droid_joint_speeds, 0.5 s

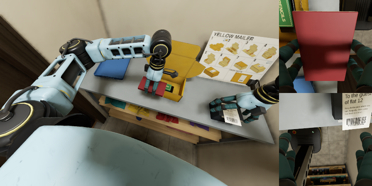R joints 126 71 -125 121 -81 84 -44, 405 -289 990, -1 0 -100, 0 -100 0, 112, tips 18 -66 131, 19 66 131, -19 66 131, -19 -66 131. L joints 82 32 -77 110 -94 101 -103, 414 70 990, 0 0 -100, -100 0 0, 78, tips 19 46 131, 19 -48 131, -19 -48 131, -19 46 131. Torso joints 699. Base. Head 22 58. Camera 120 25 1385, 49 20 -85, 37 -93 0

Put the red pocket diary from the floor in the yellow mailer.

[0.01, 0.02, 0.00, 0.02, -0.01, 0.01, 0.01, 0.00, 0.000, 0.000, 0.000, 0.000, 0.000, 0.000, 0.000, 0.000, 0.000, 0.000, 0.000, 0.000, 0.00, 0.00, 0.00, 0.02, 0.00, 0.00, 0.02, 0.43, 0.000, 0.000, 0.000, 0.000, 0.000, 0.000, 0.000, 0.000, 0.000, 0.000, 0.000, 0.000, 0.000, 0.111, 0.029, -0.039, 0.00, 0.00]
